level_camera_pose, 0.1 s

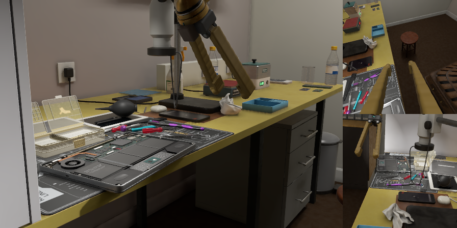R 150 126 887, 47 77 44, 69 0 -72, 70. Camera 274, 0 22 98, 100 0 0
R538532472547577544569500428070

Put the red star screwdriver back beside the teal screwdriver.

done
